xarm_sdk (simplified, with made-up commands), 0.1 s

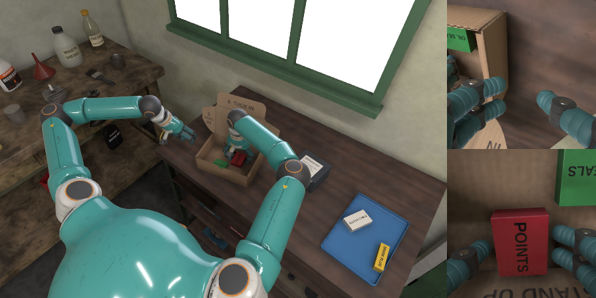R 590 13 842, 8 1 -100, -4 100 1, 55, tips 0 -37 145, 12 35 146, -12 36 147. L 520 207 933, 37 -22 -90, -1 97 -24, 27, tips 0 23 145, 12 -22 147, -12 -22 147. Base. Camera -66 -305 1735, 57 34 -75, 47 -88 -4
right.set_servo_cartesian([590.0, 12.8, 842.5, 179.5, 4.7, -177.6])
right.set_gripper_position(372)
right.move_thumb(0.0, -36.7, 145.4)
right.move_index(11.5, 35.4, 146.4)
right.move_middle(-11.5, 35.7, 146.6)
left.set_servo_cartesian([520.4, 206.6, 933.2, -165.0, 20.6, -173.9])
left.set_gripper_position(185)
left.move_thumb(0.0, 22.7, 145.3)
left.move_index(11.5, -21.9, 146.8)
left.move_middle(-11.5, -21.9, 146.8)
base.move(0.0, 0.0, 0.0)

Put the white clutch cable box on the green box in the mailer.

right.set_servo_cartesian([590.0, 12.8, 868.5, 179.5, 4.7, -177.6])
right.set_gripper_position(377)
right.move_thumb(0.0, -37.0, 145.4)
right.move_index(11.5, 36.2, 146.4)
right.move_middle(-11.5, 36.1, 146.7)
left.set_servo_cartesian([520.4, 206.6, 933.3, -165.0, 20.6, -173.9])
left.set_gripper_position(188)
left.move_thumb(0.0, 23.0, 145.3)
left.move_index(11.5, -22.3, 146.7)
left.move_middle(-11.5, -22.2, 146.8)
base.move(-0.1, -0.1, 0.0)
